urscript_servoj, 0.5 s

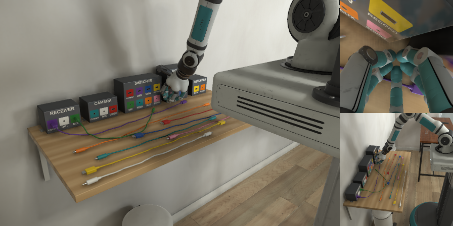R joints 14 52 102 137 12 -41, 702 -118 957, 57 1 -82, -25 -95 -18, 13, tips 0 -14 147, 13 -4 147, 8 11 147, -8 12 147, -13 -4 147. Torso joints 862. Base. Camera -161 588 1336, 71 -59 -38, -63 -77 1
servoj([0.2366, 0.9150, 1.7857, 2.3989, 0.2092, -0.7158])
rq_move(235)
set_thumb([0.000, -0.014, 0.147])
set_index([0.013, -0.004, 0.147])
set_middle([0.008, 0.011, 0.147])
set_ring([-0.008, 0.012, 0.147])
set_little([-0.013, -0.004, 0.147])
set_torso([0.862])
set_base([0.000, 0.000, 0.0000])

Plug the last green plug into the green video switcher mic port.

servoj([0.2366, 0.9660, 1.7623, 2.4784, 0.2301, -0.7985])
set_base([0.000, 0.000, -0.0001])
